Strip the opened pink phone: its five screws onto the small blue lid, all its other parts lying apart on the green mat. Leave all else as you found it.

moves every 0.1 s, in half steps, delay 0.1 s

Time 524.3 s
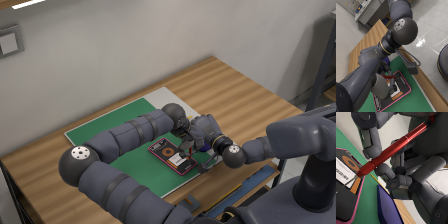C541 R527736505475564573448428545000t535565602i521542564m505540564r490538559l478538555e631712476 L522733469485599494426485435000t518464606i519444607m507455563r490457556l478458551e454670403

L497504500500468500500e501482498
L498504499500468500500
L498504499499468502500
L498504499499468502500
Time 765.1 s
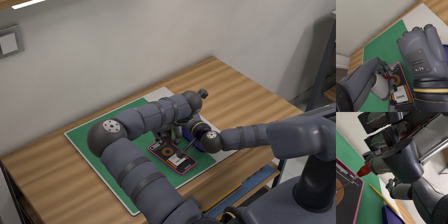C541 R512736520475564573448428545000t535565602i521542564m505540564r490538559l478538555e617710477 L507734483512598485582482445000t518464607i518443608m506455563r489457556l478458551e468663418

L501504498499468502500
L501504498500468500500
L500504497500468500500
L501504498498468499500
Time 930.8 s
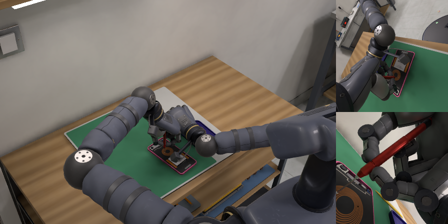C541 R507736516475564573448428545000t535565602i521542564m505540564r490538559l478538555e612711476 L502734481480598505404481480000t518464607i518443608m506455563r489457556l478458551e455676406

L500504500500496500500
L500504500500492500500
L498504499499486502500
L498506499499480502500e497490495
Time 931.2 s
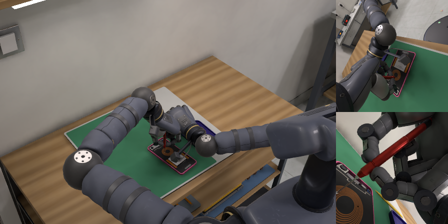C541 R507736516475564573448428545000t535565602i521542564m505540564r490538559l478538555e612711476 L502734481480598505405481476000t518464607i518443608m506455563r489457556l478458551e455676405

L497506500500474500500
L497506500500470500500
L497506500500468500500
L497504500500470500500
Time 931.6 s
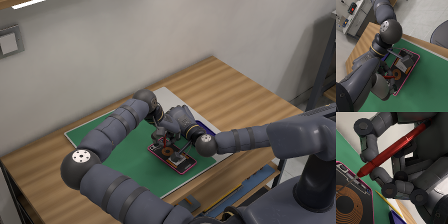C541 R507736516475564573448428545000t535565602i521542564m505540564r490538559l478538555e612711476 L502734481479598501411481459000t518464607i518443608m506455563r489457556l478458551e454674404

L498504499500470500500
L498506499500468500500e496484492
L498504499500468500500
L498504499500468500500t499493496
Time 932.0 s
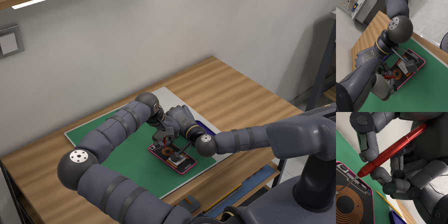C541 R507736516475564573448428545000t535565602i521542564m505540564r490538559l478538555e612711476 L502734480479598496422481440000t518464607i518443608m506455563r489457556l478458551e453672402

L498506499499468502500
L498506499499470502500
L498504499500470500500
L497504500500468500500
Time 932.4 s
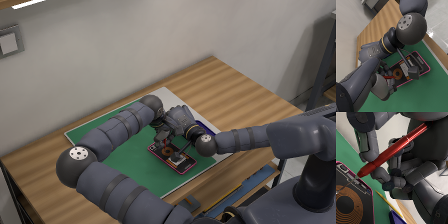C541 R507736516475564573448428545000t535565602i521542564m505540564r490538559l478538555e612711476 L502734480481598491439481423000t517464606i518443608m506455563r489457556l478458551e453669401

L497504500500468500500
L498504499499468502500e506484505
L498504499499468502500
L498504499500470500500
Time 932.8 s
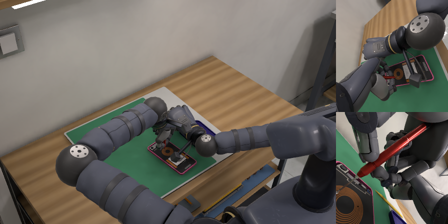C541 R507736516475564573448428545000t535565602i521542564m505540564r490538559l478538555e612711476 L502734480484598487458481411000t516464606i518443608m506455563r489457556l478458551e453667401

L498504499500470500500
L498504499499468502500
L498504499499468502500
L500504500500470500500
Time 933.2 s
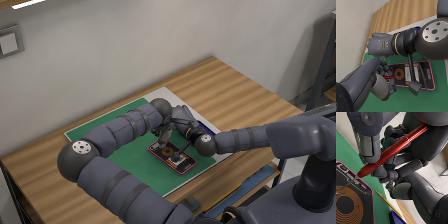C541 R507736516475564573448428545000t535565602i521542564m505540564r490538559l478538555e612711476 L502734480487598483480481404000t516464606i518443608m506455563r489457556l478458551e454665402

L498504499500476500500
L498504499499484502500e506490505
L500504500499490502500
Lt502492497
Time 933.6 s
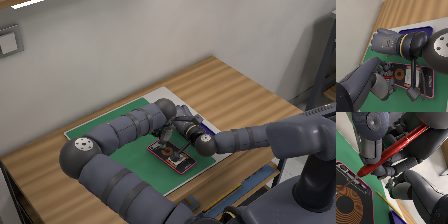C541 R507736516475564573448428545000t535565602i521542564m505540564r490538559l478538555e612711476 L502734479490598481497481402000t516464606i518443608m506455563r489457556l478458551e455664404

hold
hold
hold
hold
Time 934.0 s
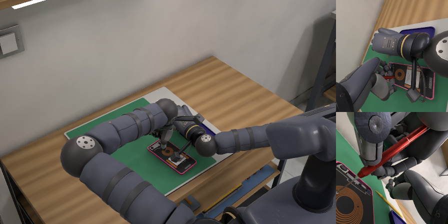C541 R507736516475564573448428545000t535565602i521542564m505540564r490538559l478538555e612711476 L502734479491598481499481402000t517464607i518443608m506455563r489457556l478458551e456663404

hold
L498506499500496500500
L498506499500492500500
L500504500500486500500
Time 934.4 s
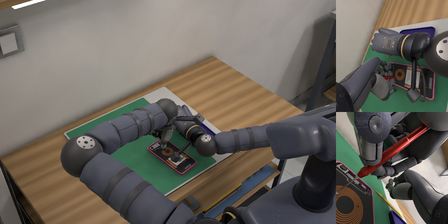C541 R507736516475564573448428545000t535565602i521542564m505540564r490538559l478538555e612711476 L502734479491598481500481402000t517464607i518443608m506455563r489457556l478458551e456663404

L500504500499480502500
L500506500499474502500
L500506500500470500500
L500504497500468500500
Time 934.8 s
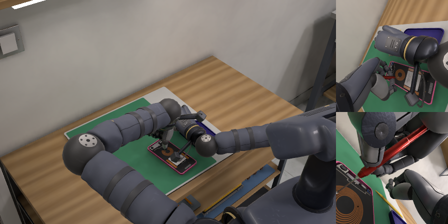C541 R507736516475564573448428545000t535565602i521542564m505540564r490538559l478538555e612711476 L502734479493598480515481403000t517464607i518443608m506455563r489457556l478458551e457663405

L500504497498468499500
L500506500497468500500e513490513
L501506498499468502500
L501504498499468502500
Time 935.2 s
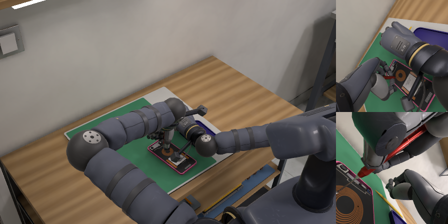C541 R507736516475564573448428545000t535565602i521542564m505540564r490538559l478538555e612711476 L502734479499598479537481409000t517464607i518443608m506455563r489457556l478458551e459662408

L501506498500468500500
L501506498500468500500
L501504498498468499500
L501506498498468499500
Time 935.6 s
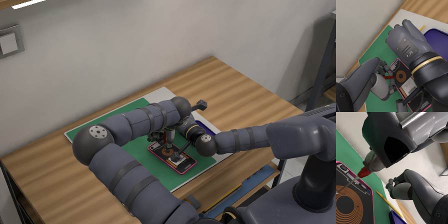C541 R507736516475564573448428545000t535565602i521542564m505540564r490538559l478538555e612711476 L502734479504598480558481420000t517464607i518443608m506455563r489457556l478458551e462661411

L500506500499468502500
L501504498499468502500
L501504498498468499500
L501506498498468499500e514500514
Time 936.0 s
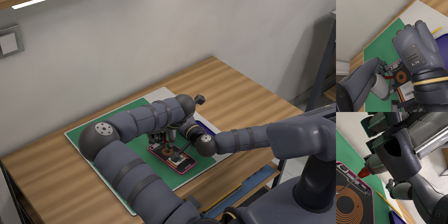C541 R507736516475564573448428545000t535565602i521542564m505540564r490538559l478538555e612711476 L502734479508598481575481437000t517464607i518443608m506455563r489457556l478458551e464661414

L501506498500468500500
L501504498499468502500
L501506498497470500500
L501506498498470499500
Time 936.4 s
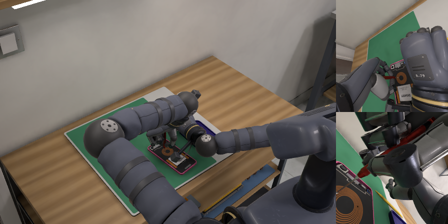C541 R507736516475564573448428545000t535565602i521542564m505540564r490538559l478538555e612711476 L503734479513598483588481456000t517464607i518443608m506455563r489457556l478458551e467661416

L501506498500468500500
L501506498500468500500e515500513
L503506500498468499500
L501504498497468500500
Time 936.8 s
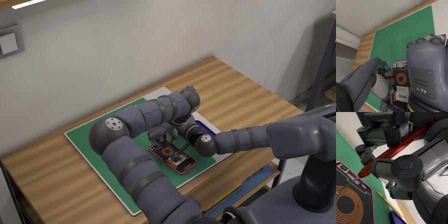C541 R507736516475564573448428545000t535565602i521542564m505540564r490538559l478538555e612711476 L503734479517598487596481478000t517464607i518443608m506455563r489457556l478458551e470662419

L501506498497468500500
L501506498500468500500
L501504498500468500500
L500506500498468499500
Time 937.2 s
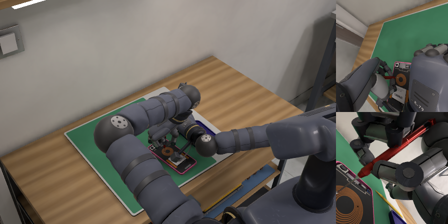C541 R507736516475564573448428545000t535565602i521542564m505540564r490538559l478538555e612711476 L503734479519598491598481501000t517464607i518443608m506455563r489457556l478458551e472663421

L502506501498470499500t502492495
L503506500500476500500
L501506498500482500500
L500504500
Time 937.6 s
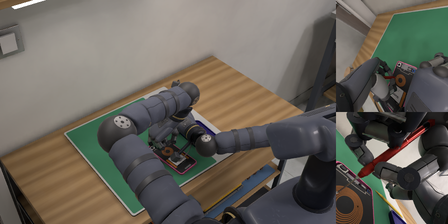C541 R507736516475564573448428545000t535565602i521542564m505540564r490538559l478538555e612711476 L503734479521598496596481522000t517464607i518443608m506455563r489457556l478458551e474664422

hold
hold
hold
hold
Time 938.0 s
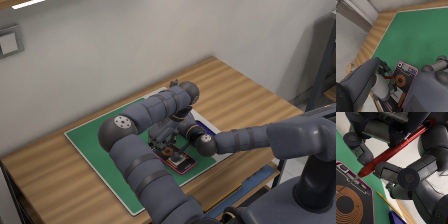C541 R507736516475564573448428545000t535565602i521542564m505540564r490538559l478538555e612711476 L503734479521598496595480526000t518464606i518443608m506455563r489457556l478458551e474665422

hold
hold
L500500500
L500498500500502500500
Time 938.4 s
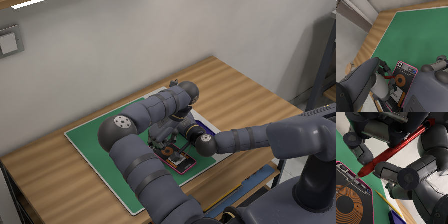C541 R507736516475564573448428545000t535565602i521542564m505540564r490538559l478538555e612711476 L503734479521598496595480526000t518464606i518443608m506455563r489457556l478458551e474665423

L500496500500514500500
L500494500500530500500t501494497i501504498e494486492
L500494500500552500500t500494497
L497496500500570500500
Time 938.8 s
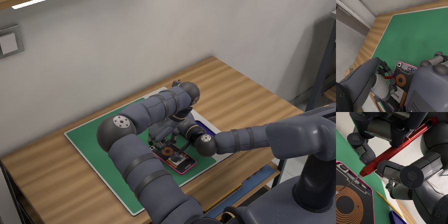C541 R507736516475564573448428545000t535565602i521542564m505540564r490538559l478538555e612711476 L503733479521598494597480515000t518464606i518443608m506455563r489457556l478458551e473663422

L497498500500586500500e470490473
L499498502500594500500t501493496i501505497
L499498502500598500500t501492496i501506497e464490462
L499500502500598500500
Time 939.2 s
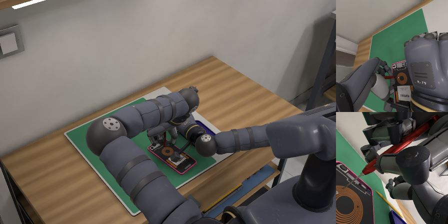C541 R507736516475564573448428545000t535565602i521542564m505540564r490538559l478538555e612711476 L503733479513598483588480456000t518464607i519443608m506455563r489457556l478458551e467661416

L499500502500598500500
L500500503501598498500e462508458
L500498503501598498500t500492496
L500498503500598500500
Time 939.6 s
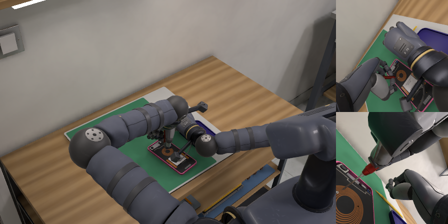C541 R507736516475564573448428545000t535565602i521542564m505540564r490538559l478538555e612711476 L502733479498598478535480408000t518464607i519443608m506455563r489457556l478458551e459662407

L502500501500596500500
L500500503500594500500
L500500503500594500500e489524491
L502500501500594500500
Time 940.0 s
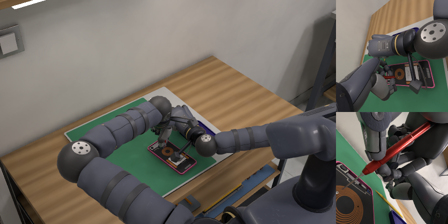C541 R507736516475564573448428545000t535565602i521542564m505540564r490538559l478538555e612711476 L502732480484598485465480408000t518464607i519443608m506455563r489457556l478458551e454666402

L503500500501596498500
L503502500500596500500
L502502501500588500500e515526526
L503502500500578500500
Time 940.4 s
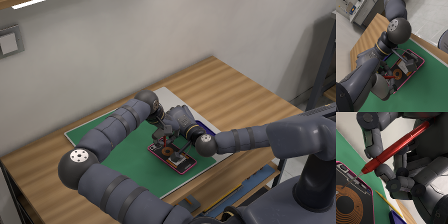C541 R507736516475564573448428545000t535565602i521542564m505540564r490538559l478538555e612711476 L502733481478598498414480453000t518464607i519443608m506455563r489457556l478458551e454673403

L503502500500560500500
L501502498500540500500
L500502500
L500502500
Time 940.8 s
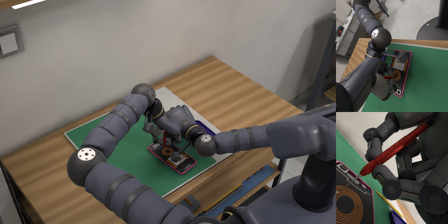C541 R507736516475564573448428545000t535565602i521542564m505540564r490538559l478538555e612711476 L502733481480598508402481496000t518464607i519443608m506455563r489457556l478458551e457677408

L500502500500496500500
L500502500500490500500
L500502500500488500500
L500500500500488500500e497488495
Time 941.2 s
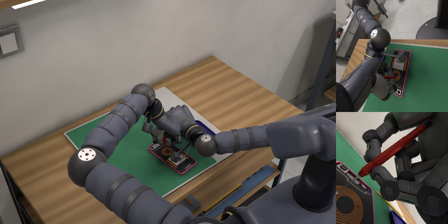C541 R507736516475564573448428545000t535565602i521542564m505540564r490538559l478538555e612711476 L502734481480598508402481495000t518464607i519443608m506455563r489457556l478458551e457677408

L498500499500486500500
L500502500502486501500
L500502500502488501500
L500502500500490500500
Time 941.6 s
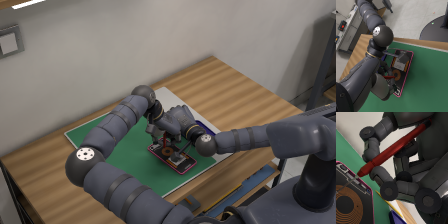C541 R507736516475564573448428545000t535565602i521542564m505540564r490538559l478538555e612711476 L502734481479598506403480485000t518464607i519443608m506455563r489457556l478458551e456676407

hold
L500502500500498500500
hold
hold
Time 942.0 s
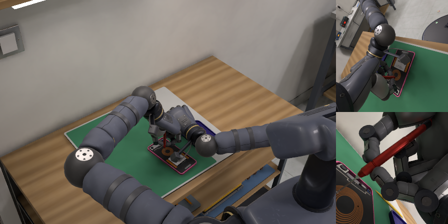C541 R507736516475564573448428545000t535565602i521542564m505540564r490538559l478538555e612711476 L502734481479598505404480480000t518464607i519443608m506455563r489457556l478458551e455675406

hold
L500504500500494500500
L500504500500490500500
L498504499500486500500
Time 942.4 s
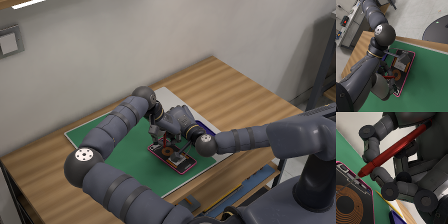C541 R507736516475564573448428545000t535565602i521542564m505540564r490538559l478538555e612711476 L502734481479598505404480478000t518464607i519443608m506455563r489457556l478458551e455675406

L497506500500480500500
L497506500500474500500
L498506499500470500500
L497506500500470500500
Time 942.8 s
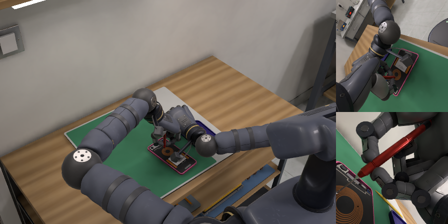C541 R507736516475564573448428545000t535565602i521542564m505540564r490538559l478538555e612711476 L502734481479598502408481465000t518464607i519443608m506455563r489457556l478458551e454675404

L497506500500470500500
L497506500500468500500e496484492
L498506499500468500500
L498506499499468502500
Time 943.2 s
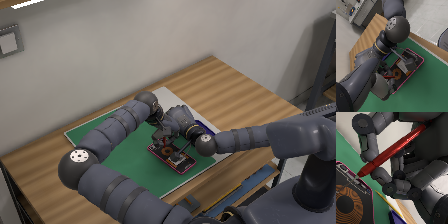C541 R507736516475564573448428545000t535565602i521542564m505540564r490538559l478538555e612711476 L502734481479598497419481444000t517464607i519443608m506455563r489457556l478458551e453672402

L497506500499468502500
L498506499500468500500
L498506499500470500500
L498506499500470500500
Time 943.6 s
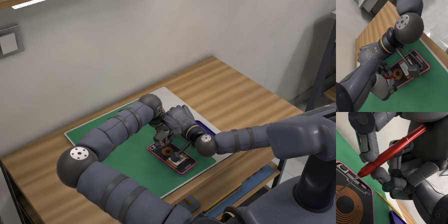C541 R507736516475564573448428545000t535565602i521542564m505540564r490538559l478538555e612711476 L502734480480598492435481427000t517464607i519443608m506455563r489457556l478458551e453670401

L498506499500468500500
L498506499500468500500
L498506499499468502500e506484505
L498506499497468500500
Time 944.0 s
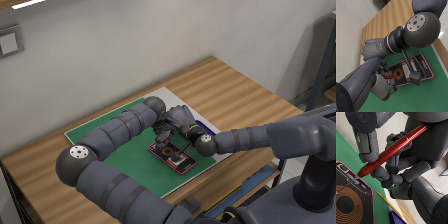C541 R507736516475564573448428545000t535565602i521542564m505540564r490538559l478538555e612711476 L502734480483598488453481414000t517464607i519443608m506455563r489457556l478458551e453668401

L498504499500470500500
L498506499500470500500
L498506499500468500500
L498504499499468502500
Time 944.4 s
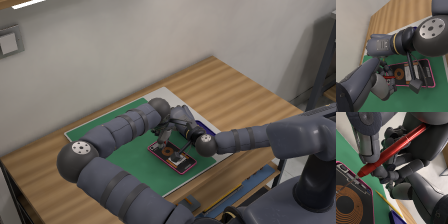C541 R507736516475564573448428545000t535565602i521542564m505540564r490538559l478538555e612711476 L502734480486598484474481405000t517464607i519443608m506455563r489457556l478458551e454665402

L500504500499470502500
L500506500500476500500
L498506499500482500500e505492504
hold
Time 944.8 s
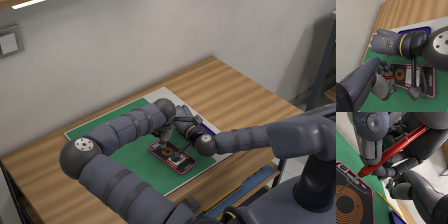C541 R507736516475564573448428545000t535565602i521542564m505540564r490538559l478538555e612711476 L502734480490598482495481402000t517464607i519443608m506455563r489457556l478458551e455664403

L500506500
hold
hold
hold
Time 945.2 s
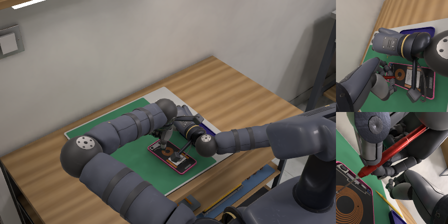C541 R507736516475564573448428545000t535565602i521542564m505540564r490538559l478538555e612711476 L502734480491598481499481402000t517464607i519443608m506455563r489457556l478458551e456663404

L500504500499496502500
L500504500499490502500
L498506499500484500500
L500506497500480500500
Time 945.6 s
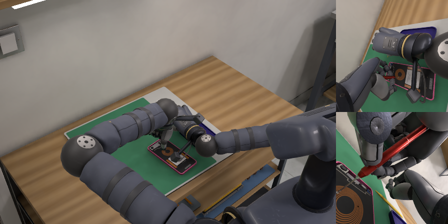C541 R507736516475564573448428545000t535565602i521542564m505540564r490538559l478538555e612711476 L502734480491598481502481402000t517464607i519443608m506455563r489457556l478458551e456663404

L500506497498474499500
L500506500498470499500
L500506500499468502500
L500504497499468502500
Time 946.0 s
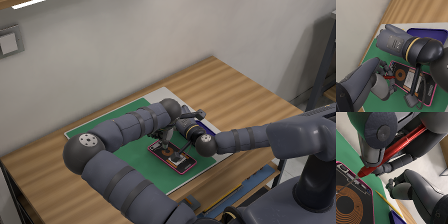C541 R507736516475564573448428545000t535565602i521542564m505540564r490538559l478538555e612711476 L502734479496598480520481404000t517464607i519443608m506455563r489457556l478458551e457663406

L501504498499468502500e513490513
L501506498500468500500
L501506498500468500500
L501504498498468499500
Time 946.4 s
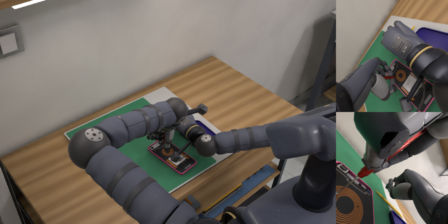C541 R507736516475564573448428545000t535565602i521542564m505540564r490538559l478538555e612711476 L502734479500598479543481411000t517464607i519443608m506455563r489457556l478458551e460661408

L500506500497468500500
L501506498499468502500
L501504498500468500500
L500506497500468500500e514498514
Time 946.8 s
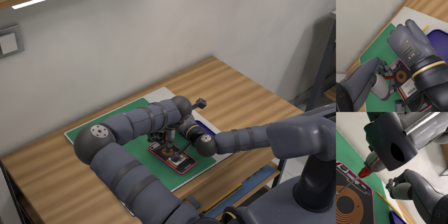C541 R507736516475564573448428545000t535565602i521542564m505540564r490538559l478538555e612711476 L502734479505598480562481424000t517464607i519443608m506455563r489457556l478458551e462661411

L501506498498468499500
L501504498497468500500
L501504498499468502500
L501506498500468500500
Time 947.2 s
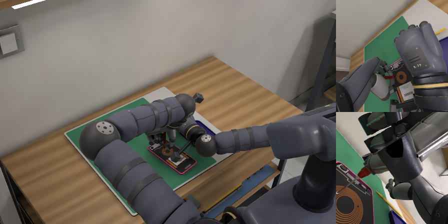C541 R507736516475564573448428545000t535565602i521542564m505540564r490538559l478538555e612711476 L502734479510598481578480441000t517464607i519443608m506455563r489457556l478458551e465661414

L501506498500468500500
L501504498498468499500t503492496e516502516
L501506498497468500500
L500506500499468502500
